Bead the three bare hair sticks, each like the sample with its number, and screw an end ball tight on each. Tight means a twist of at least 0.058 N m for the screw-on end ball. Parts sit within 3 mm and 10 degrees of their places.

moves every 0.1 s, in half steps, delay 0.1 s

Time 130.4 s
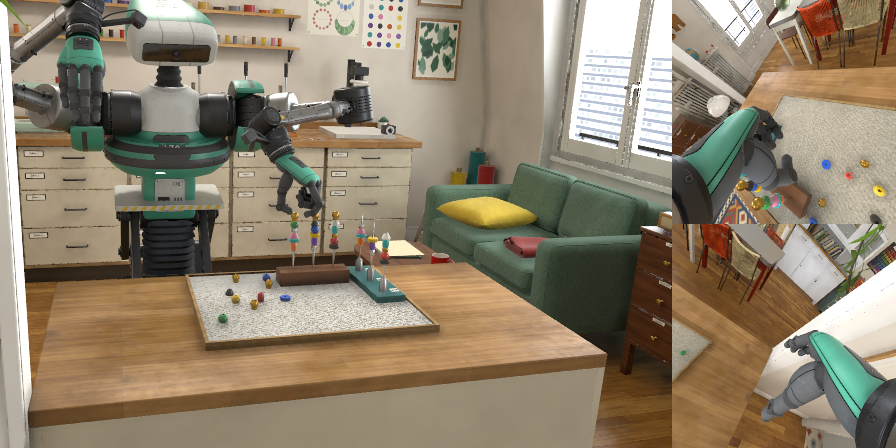C514 R390534572500600501528501404096t515488623i521606624m504606625r487607622l472604602e317529632 L483590615497600491409501541016t517475606i517432608m507457574r490459565l478461559e513535703

L435550429495522504500
L435570429495522504500
L435588429494520502500
L435598431494520502500
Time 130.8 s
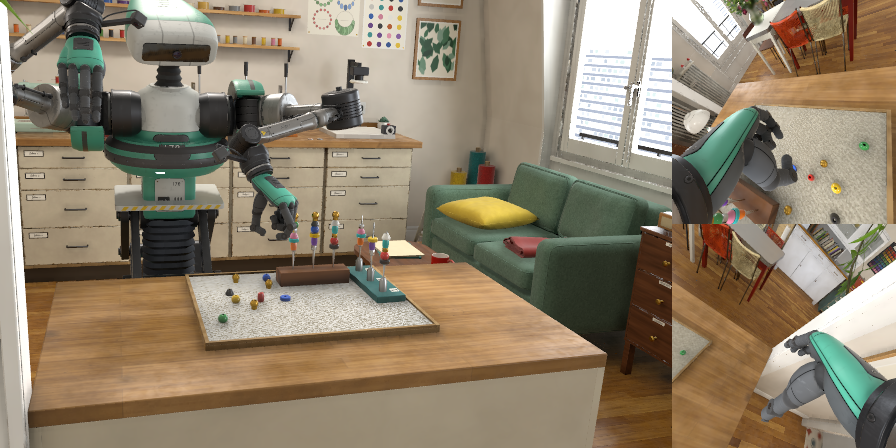C514 R390534572500600501528501404096t515488623i521606624m504606625r487607622l472604602e317529632 L470600600493599490416500554016t517475606i517432608m507457574r490459565l478461559e506537689

L435602431493522504500e439552428
L439596436495520504500
L447584442495518504500
L459566457494514502500
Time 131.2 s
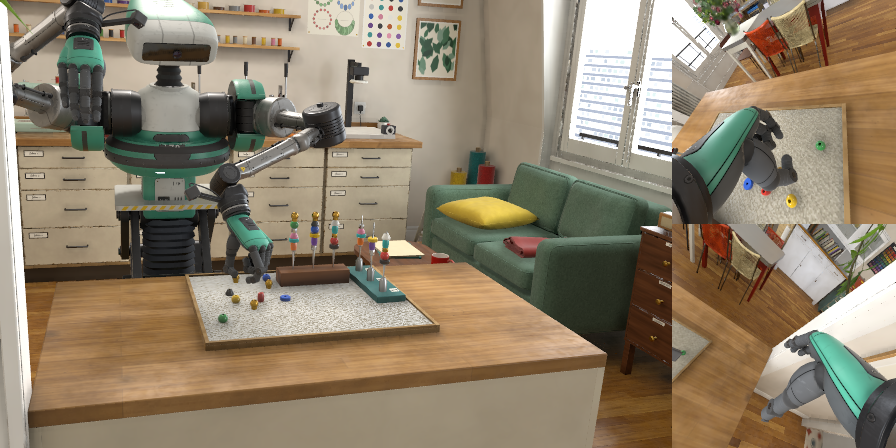C514 R390534572500600501528501404096t515488623i521606624m504606625r487607622l472604602e317529632 L457620585490599489424500565016t517475606i517432608m507457574r490459565l478461559e495546675

L474544474496508501500
L488526487496504501500
L497512497
hold
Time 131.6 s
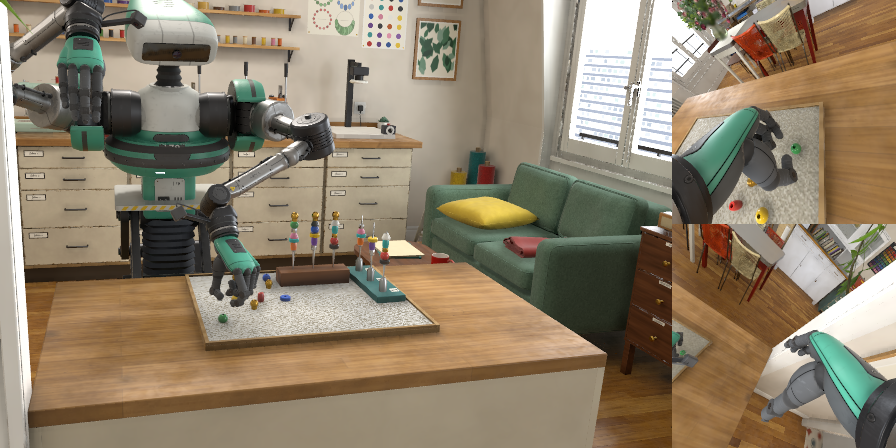C514 R390534572500600501528501404096t515488623i521606624m504606625r487607622l472604602e317529632 L452628579488598487428500569016t517475606i517432608m507457574r490459565l478461559e489552670

L501502504500500500500
L501502504
hold
hold
L496514499
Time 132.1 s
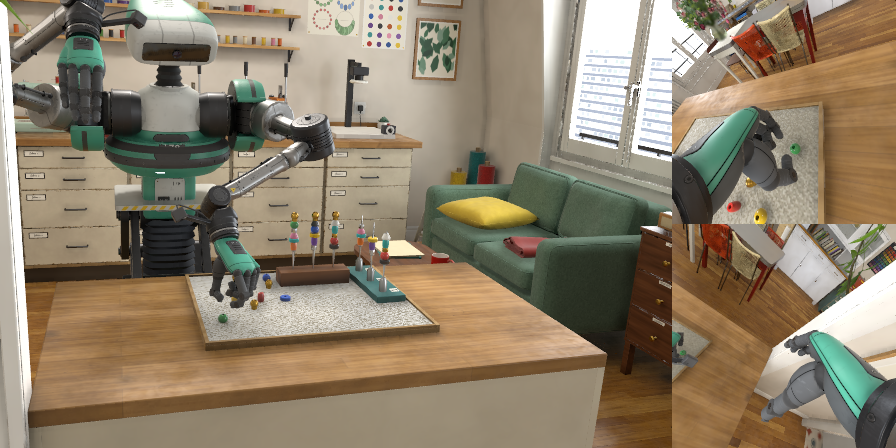C514 R390534572500600501528501404096t515488623i521606624m504606625r487607622l472604602e317529632 L452628579488598487428500569016t517475606i517432608m507457574r490459565l478461559e489553670

L490528494
L490538494e466526480
L495536497t500497500i500503500e470522483
L499528502t501495500i501505500
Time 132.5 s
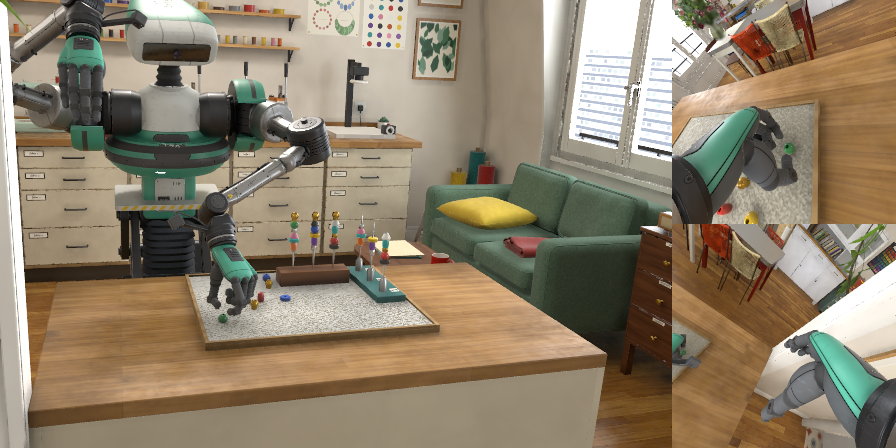C514 R390534572500600501528501404096t515488623i521606624m504606625r487607622l472604602e317529632 L450633578488598487428500569016t517475606i517432608m507457574r490459565l478461559e486555669

L501520504
Li500505500
L499504504t500498500i500505500
hold
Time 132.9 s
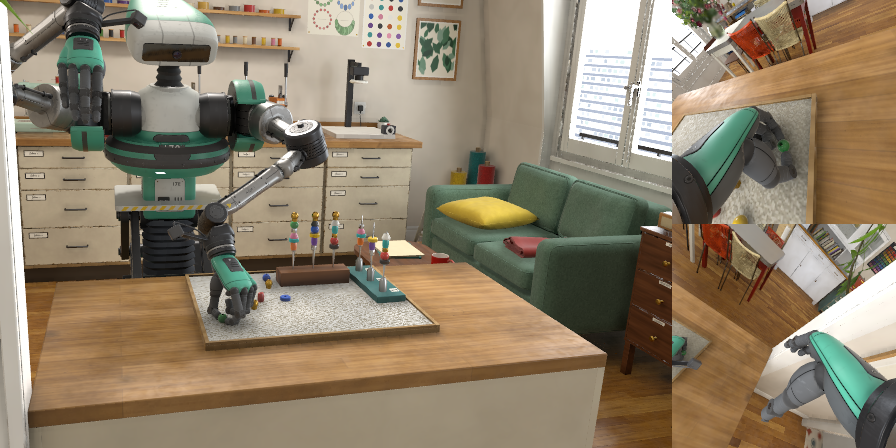C514 R390534572500600501528501404096t515488623i521606624m504606625r487607622l472604602e317529632 L450637577488598487428500569009t518470606i518437608m507457574r490459565l478461559e485557668

Lt499501499i500501499
Lt500499498i501502498m500500497r500500498l501499498
Lr500500497
Lt501496499i501504499m500500497l501499497
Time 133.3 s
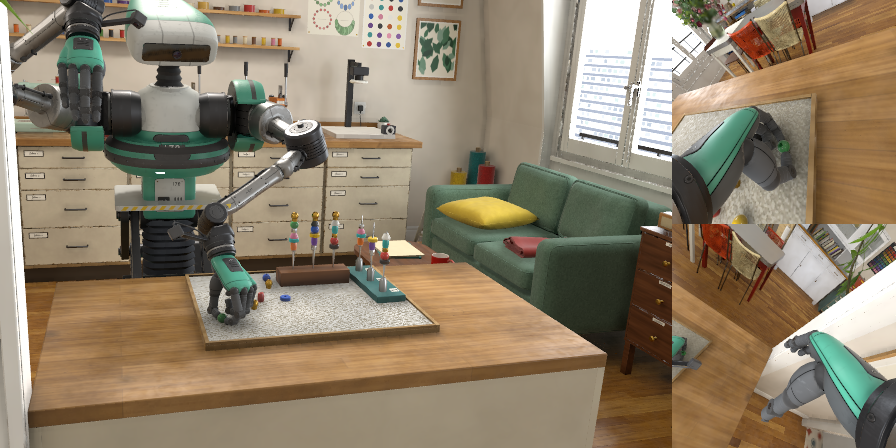C514 R390534572500600501528501404096t515488623i521606624m504606625r487607622l472604602e317529632 L450637577488598487428500569008t517471606i518439607m507457574r490459565l478461559e485557668

L499496504m500500497r500500497
L499486504m500500497r500500497l500500498
L502468506t500497499m500500497l500500498
L505448509500504500500i500504498m500500497r500500497l500500498
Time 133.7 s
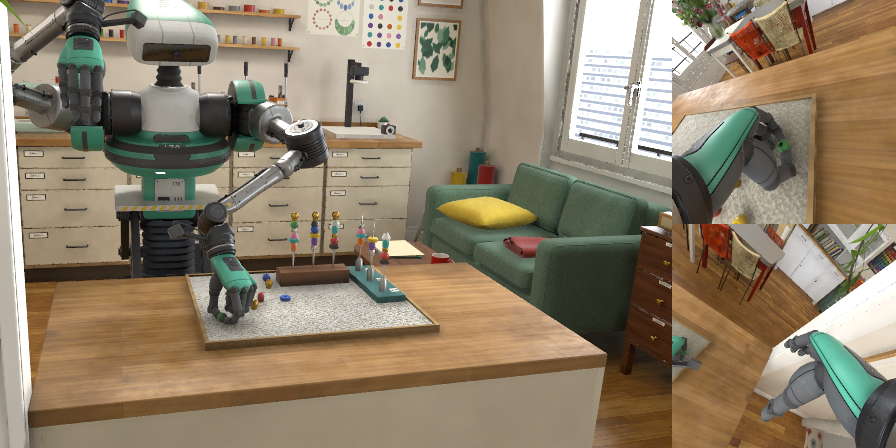C514 R390534572500600501528501404096t515488623i521606624m504606625r487607622l472604602e317529632 L450636578488598487428500569006t518469606i518439608m507457569r490459561l479460556e485556668

L516426520500514500500m500500497l500499498
L529412536500528500500e551454536
L545402552500540500500m500499498r500499498l500499498e570446559
L557398565502552499500
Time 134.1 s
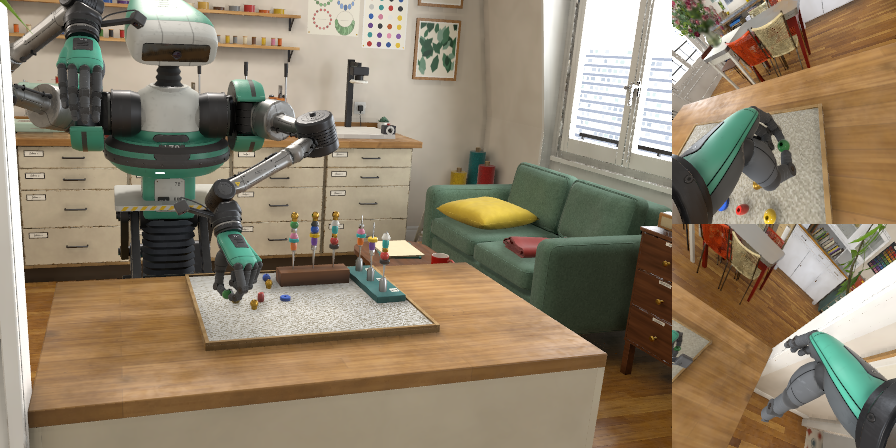C514 R389534572500600501528501404096t515488623i521606624m504606625r487607622l472604602e317529632 L453622581487598488435501576006t518469606i518439608m507457566r490459559l478459554e493549674

L566400573502560499500
L569402576501564502500
L567410577501564502500
L567424577501564502500
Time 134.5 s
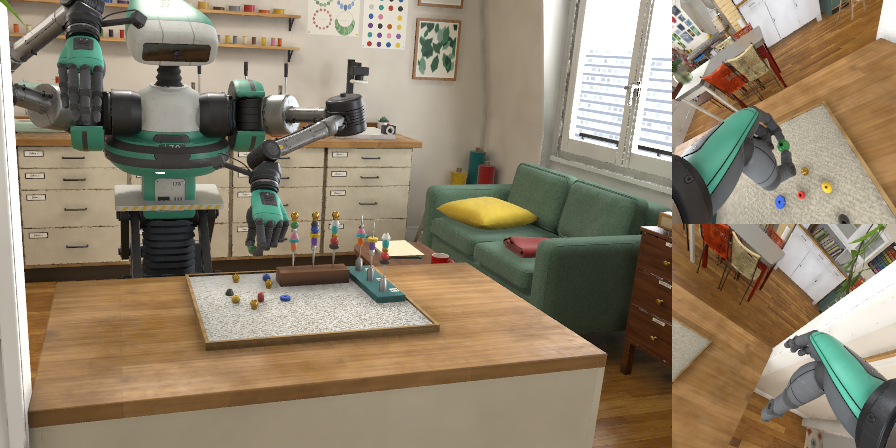C514 R390534572500600501528501404096t515488623i521606624m504606625r487607622l472604602e317529632 L465603594484599494468501595006t518469606i518439608m507456565r490459557l478459552e510540695

L567446577500564500500
L567468577500566500500
L567486577502566501500
L569496578502564501500
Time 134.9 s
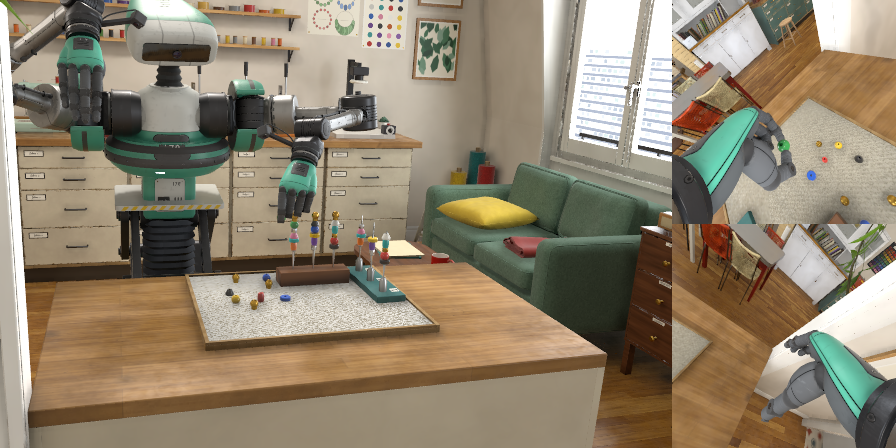C514 R390534572500600501528501404096t515488623i521606624m504606625r487607622l472604602e317529632 L478591610484599501512501599006t518469606i518439608m507456565r490459557l478459552e518542716

L569500576501564502500
L567502577501564502500
L565502578502564501500e500504500
L565502579502564499500e500498485
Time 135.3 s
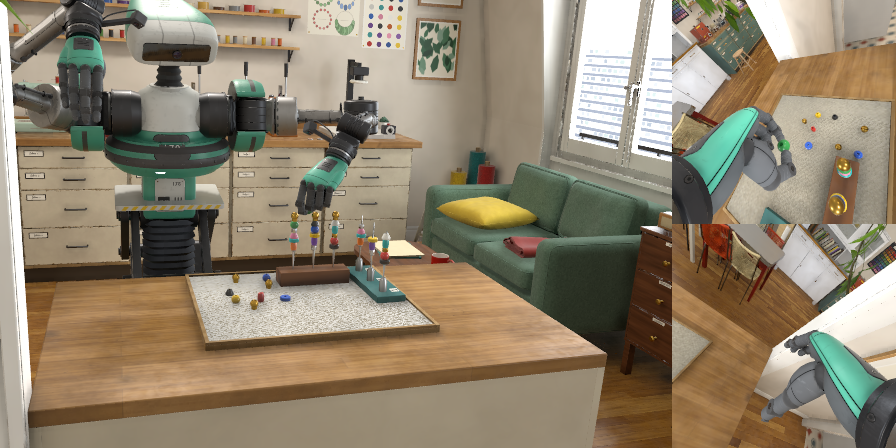C514 R390534572500600501528501404096t515488623i521606624m504606625r487607622l472604602e317529632 L492590625486599508554500584006t518469606i518439608m507456565r490459557l478459552e520546727

L567500577500564500500
L565502579502566501500
L565500579502566501500
L565502579502564499500
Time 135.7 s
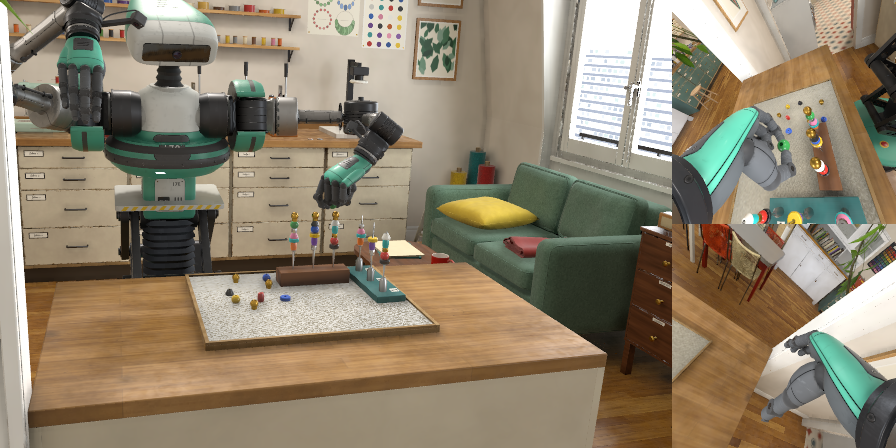C514 R390534572500600501528501404096t515488623i521606624m504606625r487607622l472604602e317529632 L505590640491599513585500553006t518469606i518439608m507456565r490459557l478459552e520546730

L562508574502560499500
L553516566502554499500
L542524553502542501500
L529528538504528499500
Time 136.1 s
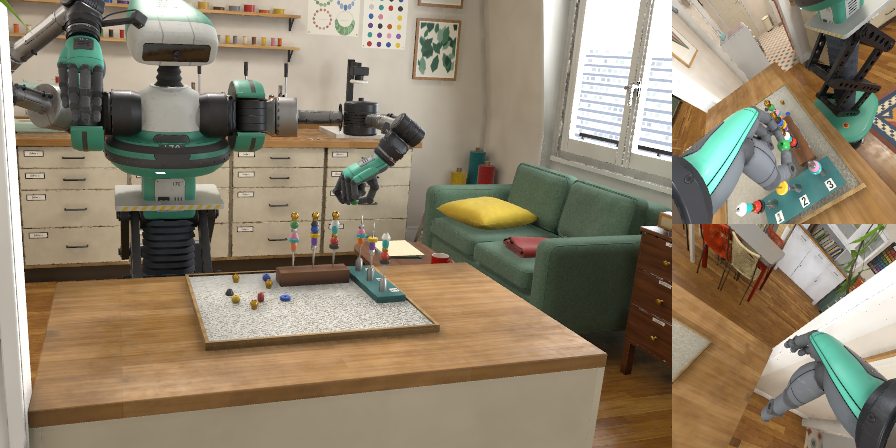C514 R390534572500600501528501404096t515488623i521606624m504606625r487607622l472604602e317529632 L518591654498599515599500515006t518469606i518439608m507456565r490459557l478459552e520547730

L517524522502516499500
L505514511502508499500t499499499r500499500
Lt499500500i501503499m500500501r500499501l501500501
Lm500500502r500500502l501501502
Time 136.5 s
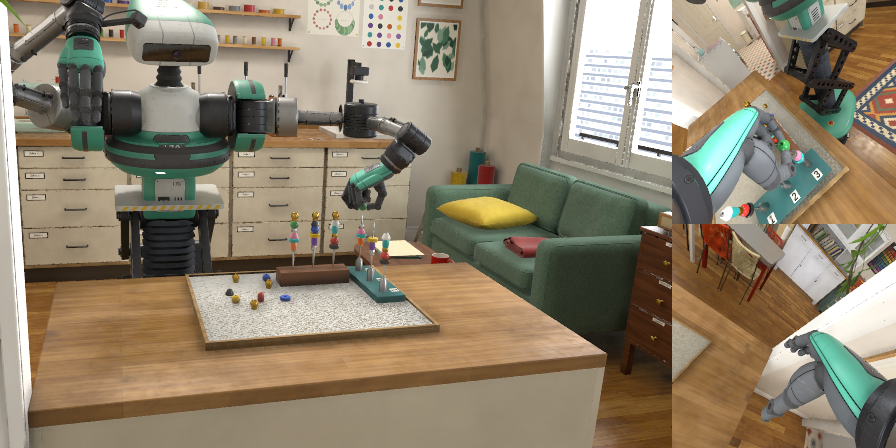C514 R390534572500600501528501404096t515488623i521606624m504606625r487607622l472604602e317529632 L522595659499599517600500501006t518469606i518439608m507456565r490458557l478459552e520548729

Lt499500499
Lt499499499m500500502r500501502
hold
L499502502
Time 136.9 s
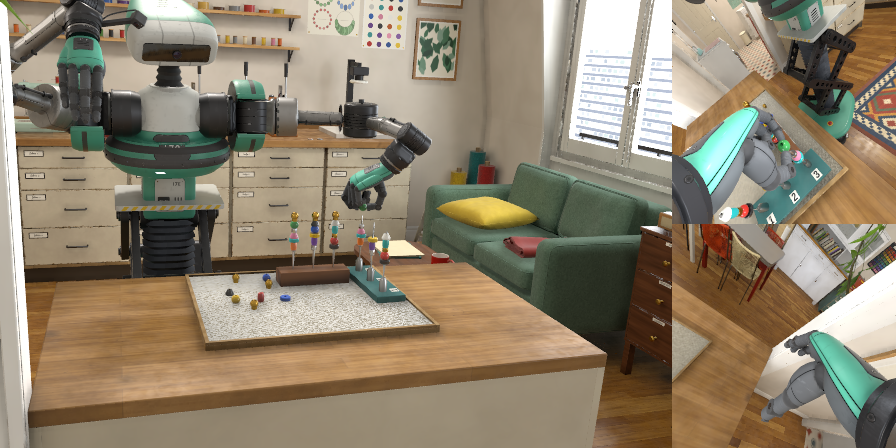C514 R390534572500600501528501404096t515488623i521606624m504606625r487607622l472604602e317529632 L522595659500599517600500501007t518469606i518439608m507456567r490459559l479460554e520548729

L499506502
L498510501
L496516501
L497520503
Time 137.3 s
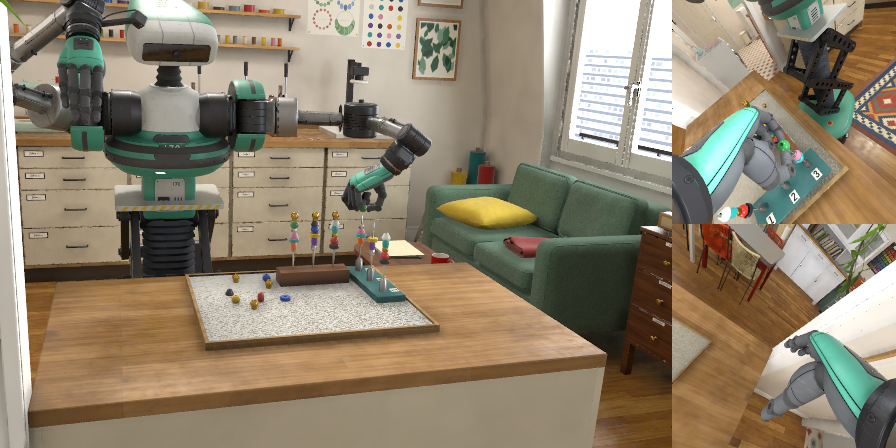C514 R390534572500600501528501404096t515488623i521606624m504606625r487607622l472604602e317529632 L522596659500599517600500501007t517469607i518439608m507456568r490459560l479460554e520548729

L499524504
L499524504
L499522502
L497518503t500499499i500502499
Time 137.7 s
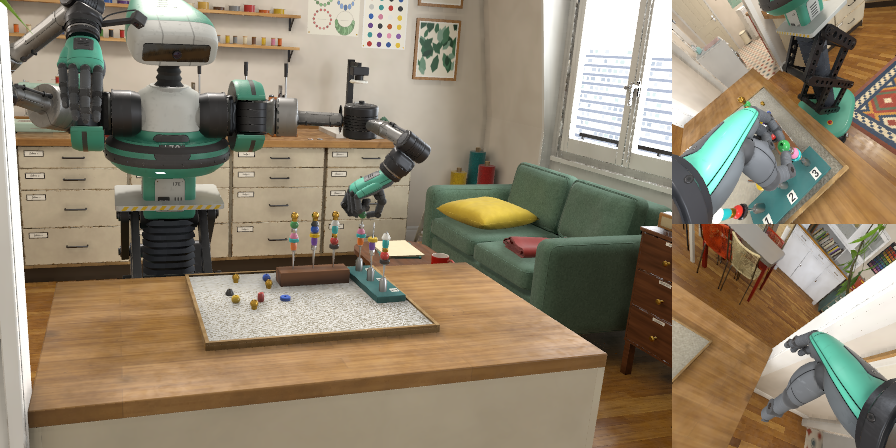C514 R390534572500600501528501404096t515488623i521606624m504606625r487607622l472604602e317529632 L522600659500598517600500501007t517469607i519439608m507456568r490459560l479460554e520549728

L499512502i500501500e497496474
L499508504t500501500i500499500
Lt500502500i500499500
Lt500503500i500498499
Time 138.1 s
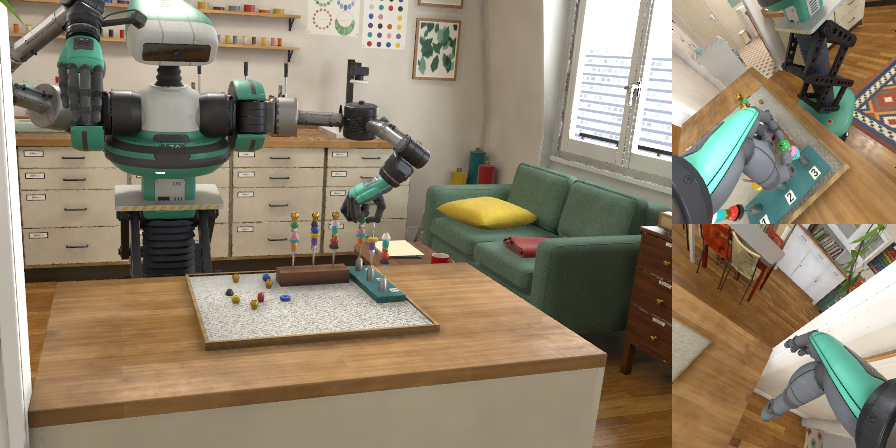C514 R390534572500600501528501404096t515488623i521606624m504606625r487607622l472604602e317529632 L522603659500599517600500501008t517469606i518438608m507456568r490459560l479460554e520548728

Lt500503500i500498499
Li500497500
Lm500500503r500500502l500500502
L497494503t499502500i499496500m500501504r500500503
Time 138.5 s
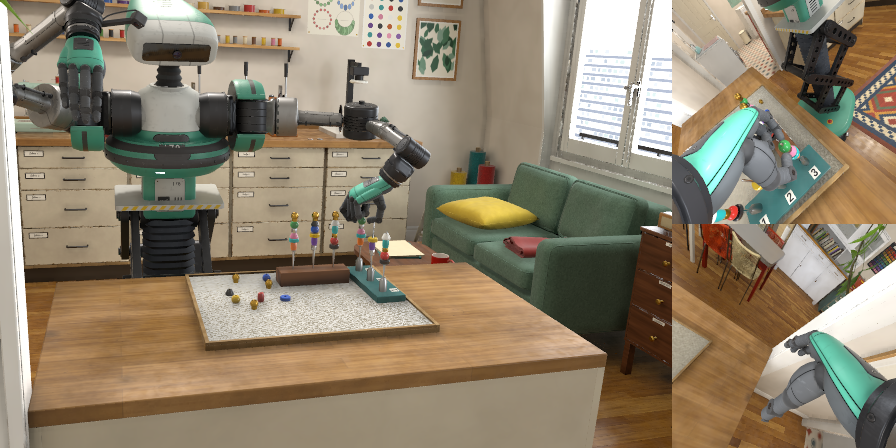C514 R390534572500600501528501404096t515488623i521606624m504606625r487607622l472604602e317529632 L522603659500599517600500501012t518473607i518436607m507456568r490459560l479460554e520548728

L497482503m500501505r500499503
L494464502499504498500t500501500r500500502l500500502
L488444501498510499500m500500503r500500502
L470440496498526501500l500500502
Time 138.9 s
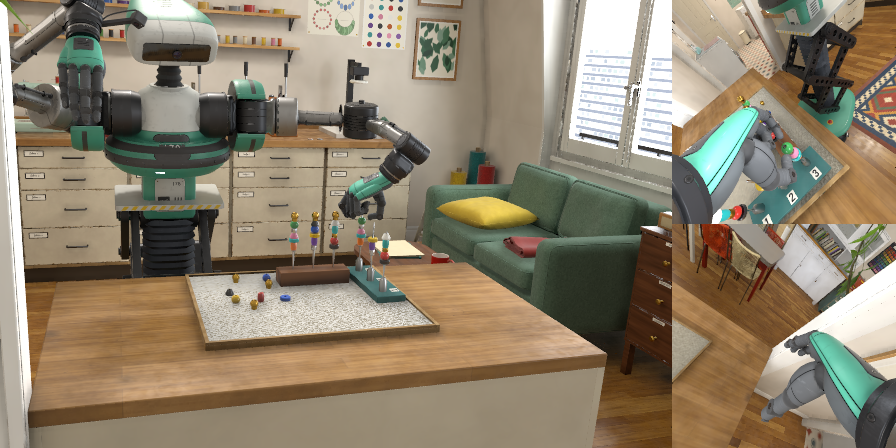C514 R390534572500600501528501404096t515488623i521606624m504606625r487607622l472604602e317529632 L522599659500599517600500500015t517475607i517432608m507457573r490458563l479460556e520548728

L450454491496544501500r500500502
L434474485496562501500r500501501
L423490484494572502500r500501501l500501501e491486422
L419500483495578504500
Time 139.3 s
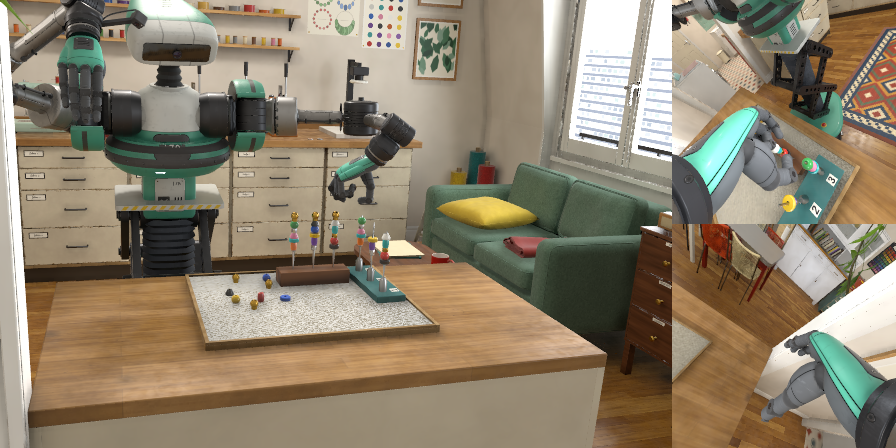C514 R390534572500600501528501404096t515488623i521606624m504606625r487607622l472604602e317529632 L513590656505599513596499473015t517475607i517432608m507457574r490459565l478460558e520546724

L417502484495580504500
L417500484495580505500e478484413
L417500484496580507500e473468416
L417500484498580507500e468460413
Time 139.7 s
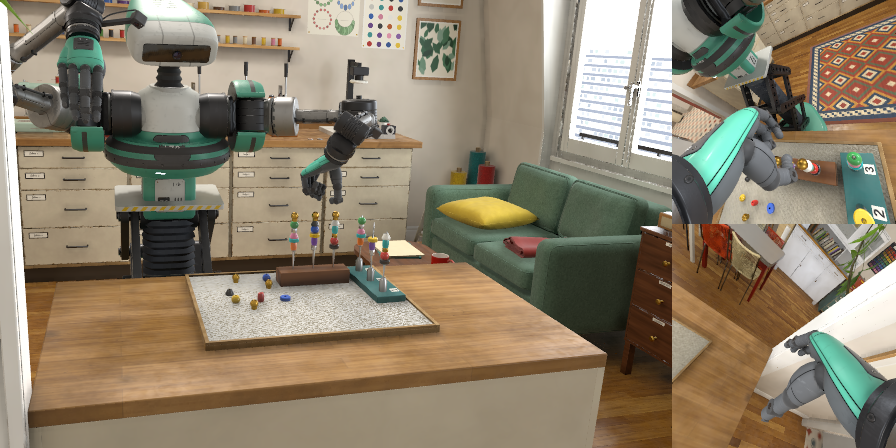C514 R390534572500600501528501404096t515488623i521606624m504606625r487607622l472604602e317529632 L497590652508599506567499426015t517475607i517432608m507457574r490460566l478461559e518543713

L417502484498580507500e462464413
L419512483498578507500e453466413
L420522481498578509500e450468416
L423550486500574506500e443476414
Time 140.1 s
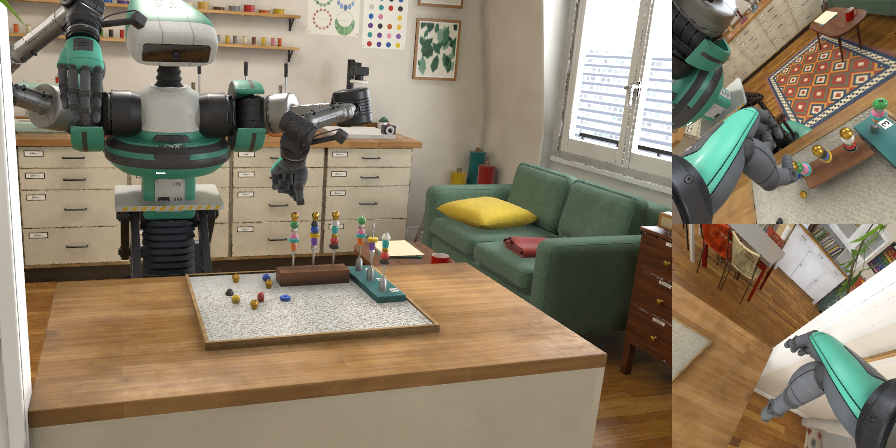C514 R390534572500600501528501404096t515488623i521606624m504606625r487607622l472604602e317529632 L480590647505600500517499402015t517475607i517432608m507457574r490460566l478461559e512535699

L430574488502568506500e447498419
L447596490502554506500e454524430
L465608493501536504500e466544443
L483612498499518502500e473550456
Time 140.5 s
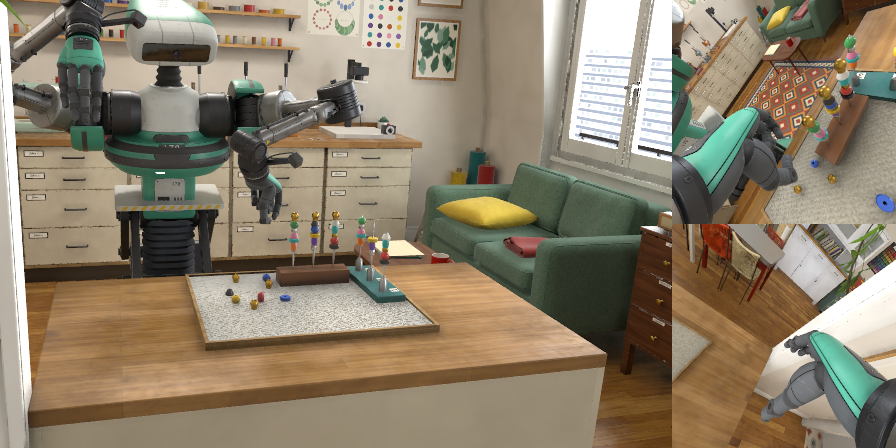C514 R389534572500600501528501404096t515488623i521606624m504606625r487607622l472604602e317529632 L466604644502600500471501404015t517475607i517432608m507457574r490460566l478461559e503533686

L494602502e478552465
L499582504e485546477
L499556504e489540484
L499532504e490530488
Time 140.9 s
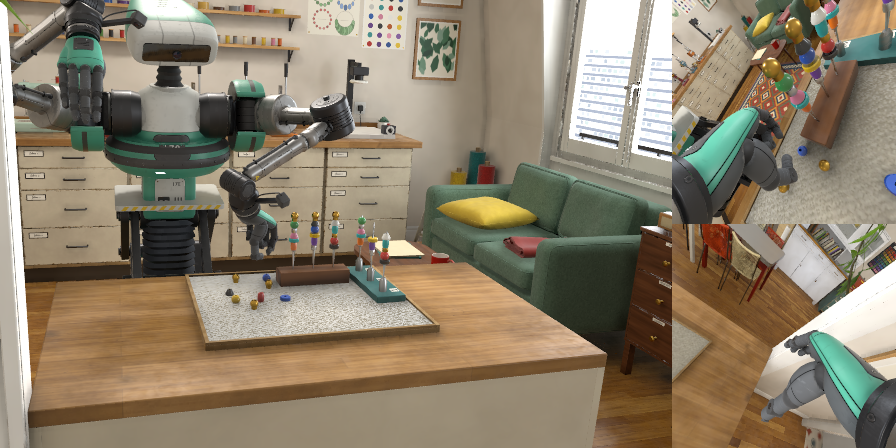C514 R390534572500600501528501404096t515488623i521606624m504606625r487607622l472604602e317529632 L464624643501600500463500407015t517475607i517432608m507457574r490460566l478461559e500542680

L499516502
hold
hold
hold
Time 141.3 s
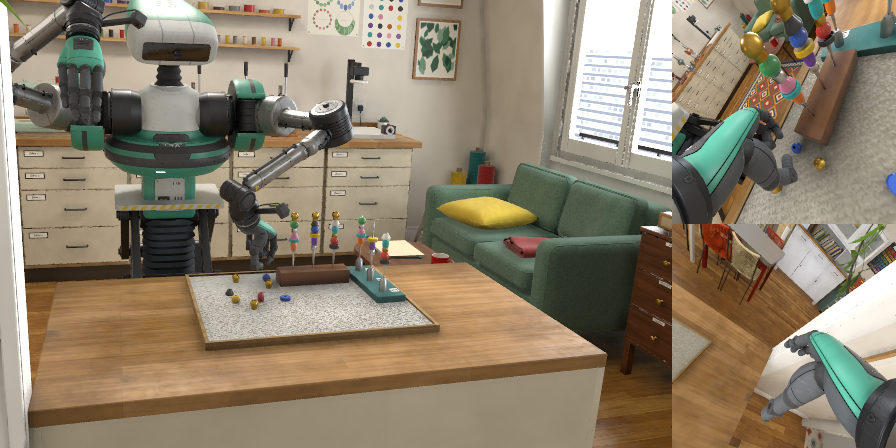C514 R390534572500600501528501404096t515488623i521606624m504606625r487607622l472604602e317529632 L464628643500600500463500407015t517475607i517432608m507457574r490460566l478461559e500545680

L505514503
L509528502501502502500
L509536502
L503534503t500497500i500503500
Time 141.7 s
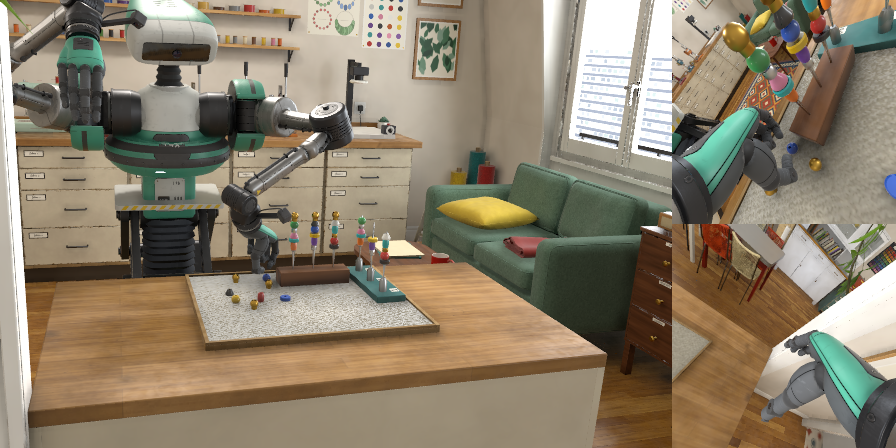C514 R390534572500600501528501404096t515488623i521606624m504606625r487607622l472604602e317529632 L465632643500600500463500407015t517475607i517432608m507457574r490460566l478461559e500547680

L499528504t500495500i500505500
L499520504
L499512504t500497500i500505500
Li500505500
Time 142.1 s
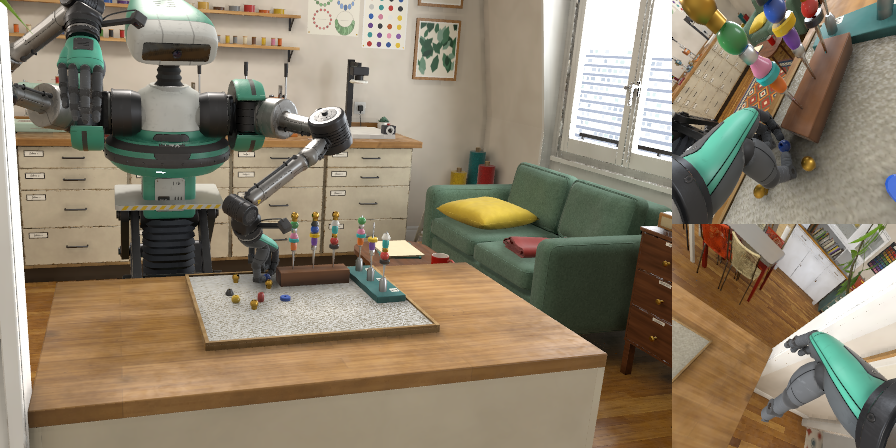C514 R390534572500600501528501404096t515488623i521606624m504606625r487607622l472604602e317529632 L465637643500600500462500407009t517470607i518436608m507457574r490460566l478461559e499550679

Lt500498500
Lt500501499i500501499l501500500
Lt500499498i500502498m500500497r500500497l501500498
hold
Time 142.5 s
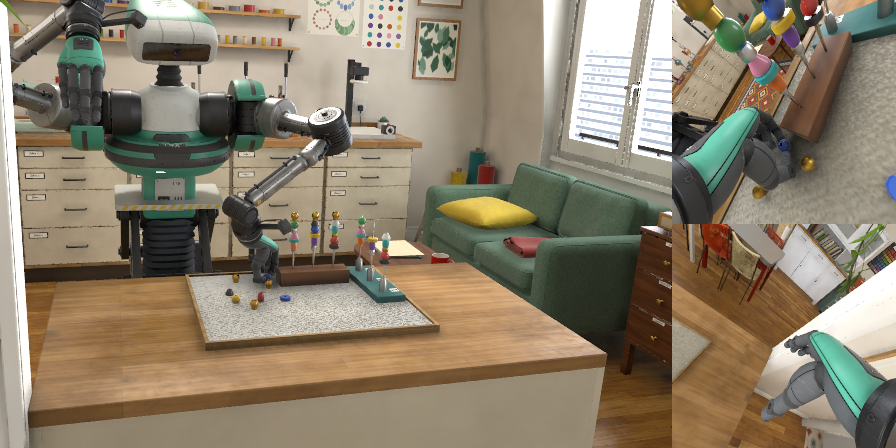C514 R390534572500600501528501404096t515488623i521606624m504606625r487607622l472604602e317529632 L465637643500600500462500407008t517470606i518438608m507457574r490460566l479461559e499550679

Lt501496499i501504499m500500497l500500497
L501494502m500500497r500500497
L501482502m500500497l500500498
L499460502t500497499m500500497r500500497l501499498e494482493
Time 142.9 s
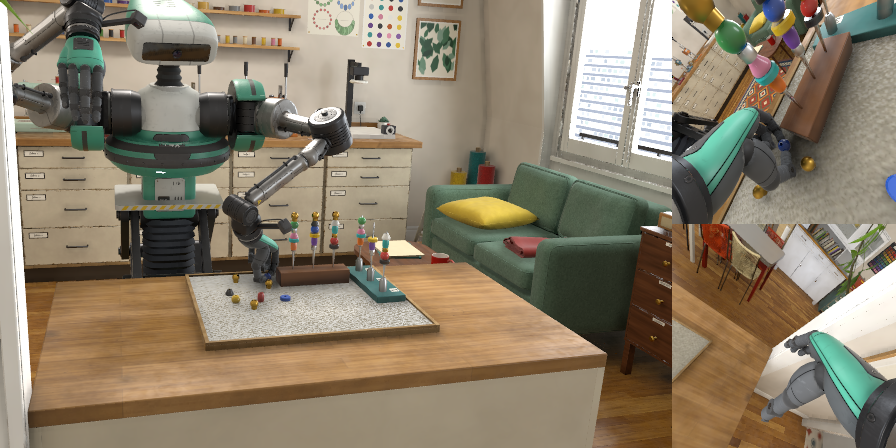C514 R390534572500600501528501404096t515488623i521606624m504606625r487607622l472604602e317529632 L466636643500600500462500407006t518469606i518439608m507457570r491460562l479461556e499550679

L499434502i500504499m500500497r500500497l501499498e497472497
L501410502m500500497r499499498l500499498e501460504
L501394504
L503388503500496500500i501505498m500499498r499499499l500499499
